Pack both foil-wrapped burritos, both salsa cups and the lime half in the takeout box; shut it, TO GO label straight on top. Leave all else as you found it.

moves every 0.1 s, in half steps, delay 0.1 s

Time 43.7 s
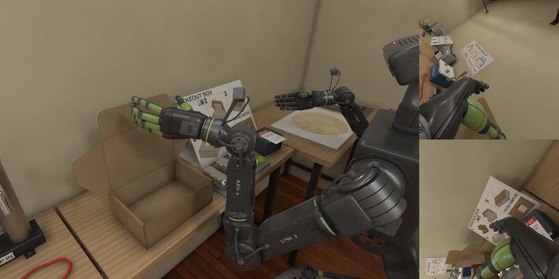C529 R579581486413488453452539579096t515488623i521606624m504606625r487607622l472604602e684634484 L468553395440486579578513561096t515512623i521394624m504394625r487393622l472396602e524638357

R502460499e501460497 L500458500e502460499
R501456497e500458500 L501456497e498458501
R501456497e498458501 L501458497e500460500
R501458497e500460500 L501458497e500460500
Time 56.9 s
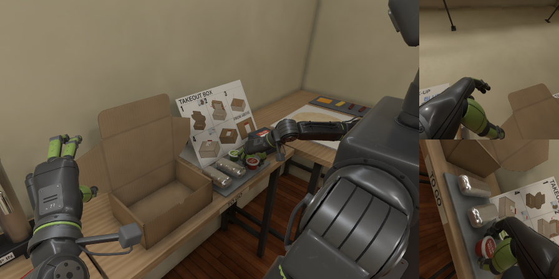C529 R544643459504594534402497522042t515515624i524570625m506575625r490540562l479540556e642601448 L438572348485535593531591471089t515505624i524401625m506401625r490460566l479461560e504629287

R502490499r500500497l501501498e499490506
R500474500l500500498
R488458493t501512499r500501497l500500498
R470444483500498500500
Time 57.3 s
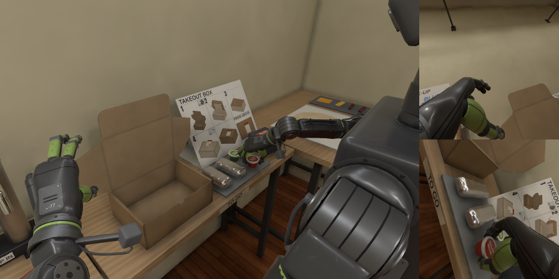C529 R543638458504594534403497522042t515514624i524569625m506574625r490540559l479541554e640599450 L439572348485535593531591471089t515505624i524401625m506401625r490460566l479461560e504629287

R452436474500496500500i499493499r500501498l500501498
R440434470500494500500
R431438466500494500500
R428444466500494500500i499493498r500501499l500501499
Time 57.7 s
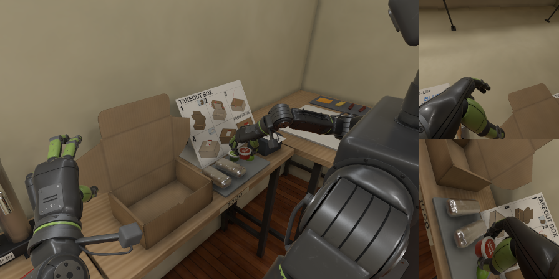C529 R530625452503594534402497518043t516514624i524569626m506574625r490541557l478542552e623600452 L438572348485535593531591471089t515505624i524401625m506401625r490460566l479461560e504629287

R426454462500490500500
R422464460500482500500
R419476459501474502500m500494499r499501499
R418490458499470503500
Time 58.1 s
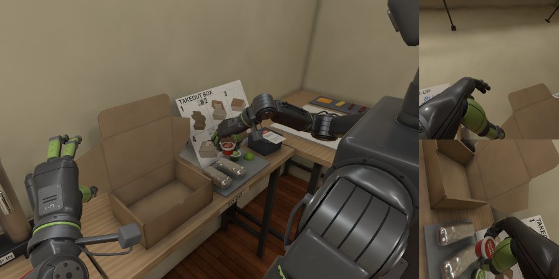C529 R512617444499594535400497505042t516514624i524569625m506574625r490542556l478542551e603599451 L438572348485535593531591471089t515505624i524401625m506401625r490460566l479461560e504629287

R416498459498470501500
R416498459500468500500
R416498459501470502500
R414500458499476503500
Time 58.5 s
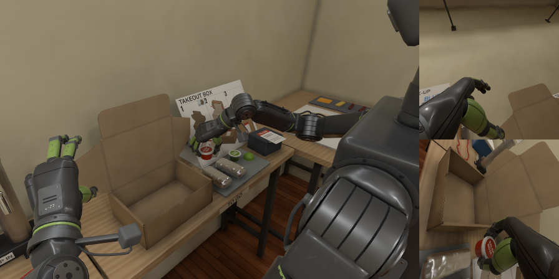C529 R492617434491594533402497482043t516514624i524569625m506574626r490543556l478542551e588597446 L438572348485535593531591471089t515505624i524401625m506401625r490460566l479461560e504629287

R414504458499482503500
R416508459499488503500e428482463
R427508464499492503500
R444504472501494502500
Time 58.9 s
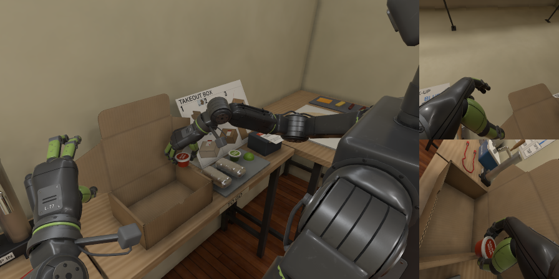C529 R473619425488594532404497472043t516514624i524569625m506574626r490543556l478542551e572594439 L438572348485535593531591471089t515505624i524401625m506401625r490460566l479461560e504629287

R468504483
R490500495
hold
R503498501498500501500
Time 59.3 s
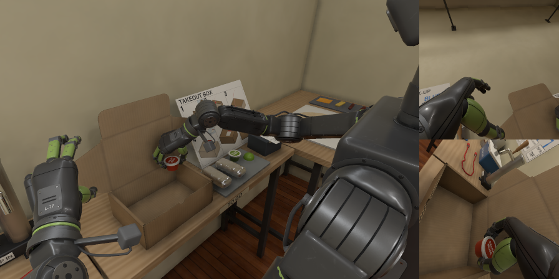C529 R469620423487594532405497470043t516514624i524569625m506574626r490543556l478542551e568593436 L438572348485535593531591471089t515505624i524401625m506401625r490460566l479461560e504629287

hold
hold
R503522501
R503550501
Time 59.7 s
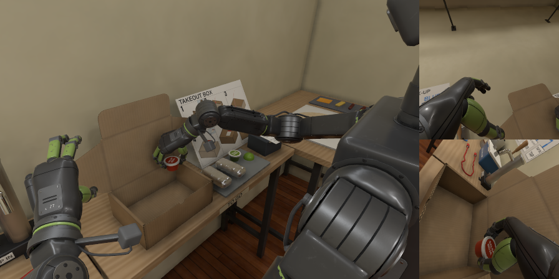C529 R469622423487594532405497470043t516514624i524569625m506574626r490543556l478542551e569594435 L438572348485535593531591471089t515505624i524401625m506401625r490460566l479461560e504629287

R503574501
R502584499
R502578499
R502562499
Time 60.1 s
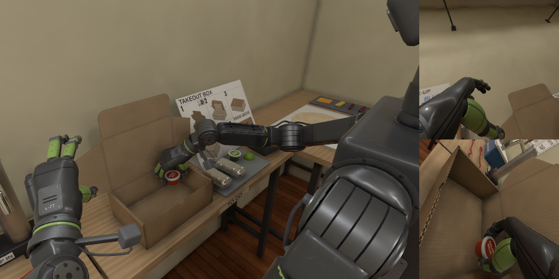C529 R468639423487594532405497470043t516514624i524569625m506574626r490543556l478542551e571602432 L438572348485535593531591471089t515505624i524401625m506401625r490460566l479461560e504629287

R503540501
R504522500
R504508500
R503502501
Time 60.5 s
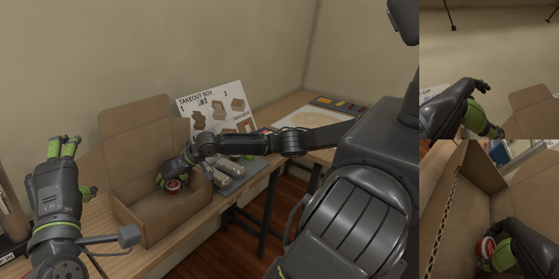C529 R469646423487594532405497470042t516514624i524569625m506574625r490543556l478542551e572604430 L438572348485535593531591471089t515505624i524401625m506401625r490460566l479461560e504629287

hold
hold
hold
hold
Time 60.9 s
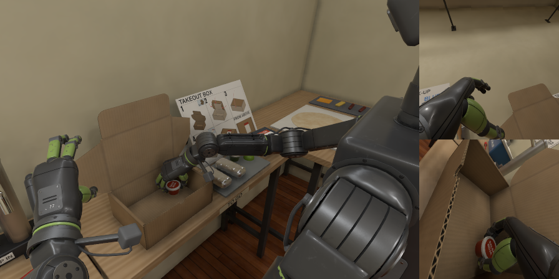C529 R468646423487594532405497470042t516514624i524569625m506574625r490543556l478542551e572604430 L438572348485535593531591471089t515505624i524401625m506401625r490460566l479461560e504629287

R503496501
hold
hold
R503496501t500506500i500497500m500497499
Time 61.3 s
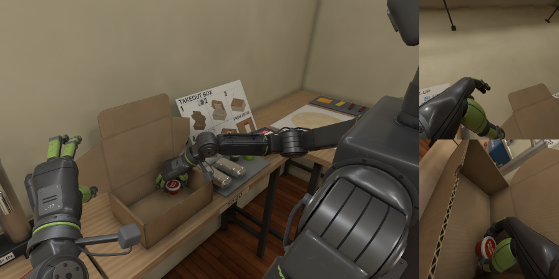C529 R469646423487594532405497470042t516514624i524569625m506574625r490543556l478542551e572604431 L438572348485535593531591471089t515505624i524401625m506401625r490460566l479461560e504629287

R503494501t500499500i500499500m500500501
Rt500498500i500502500m500502500
Rt500496500i500504500m500504500
Rt500491500i500517500m500512499r500499502l500499501
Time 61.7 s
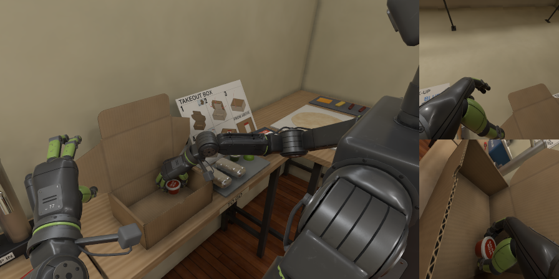C529 R469645423487594532405497470047t515511625i524571626m506576626r490543556l478542551e572604431 L438572348485535593531591471089t515505624i524401625m506401625r490460566l479461560e504629287

Rt500484499i500522499m500517499r501497503l501498504
Rt500490499i500517499m500513499r500498506l500498503
R503496501t500497500m500507500r500499504l501498505
R503482501r500500503l500500503
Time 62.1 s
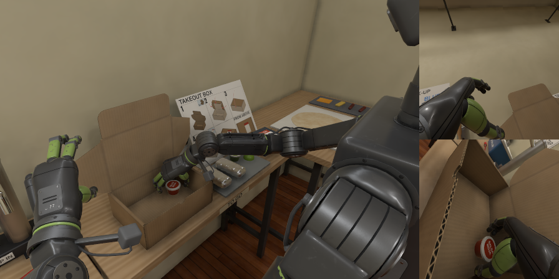C529 R469645423487594532405497470077t515499624i524591625m506592625r490540561l478540555e572604431 L438572348485535593531591471089t515505624i524401625m506401625r490460566l479461560e504629287

R503464501t500503500r500500502l500500503
R504440500500502500500r500500502l500500502
R504420500t500501500r500500502
R510406505497504499500r500500502
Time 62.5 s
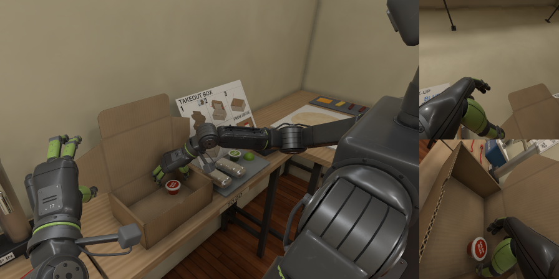C529 R469633423487594532404497471075t515502624i524592625m506592625r490540564l478540558e571600433 L438572348485535593531591471089t515505624i524401625m506401625r490460566l479461560e504629287

R520402516497508499500r500500502l501500501e496458527
R545424537497510499500r500500502e523472540
R570454557494514499500e552492547
R584480567494514499500l500499501e568504547
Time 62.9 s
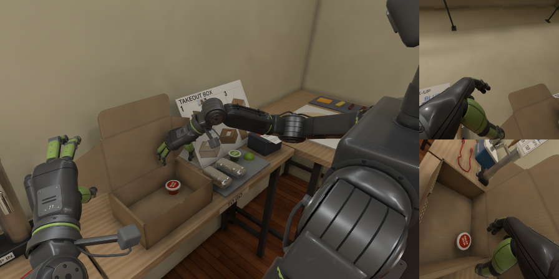C529 R478617431490595530402496479075t515502624i524592625m506592625r490540566l479540559e576595441 L438572348485535593531591471089t515505624i524401625m506401625r490460566l479461560e504629287

R587494568494512499500
R588498570494514499500
R587498568494514499500
R585498569496512498500
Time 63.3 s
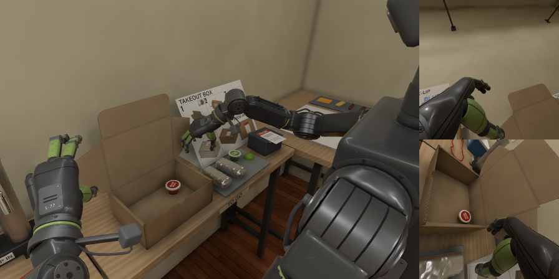C529 R497617446493596527401496489075t515502624i524592625m506592625r490540566l478539560e594596450 L438572348485535593531591471089t515505624i524401625m506401625r490460566l479461560e504629287

R586500571496512498500
R585504569496514500500
R584510567496514500500
R583524566496512498500
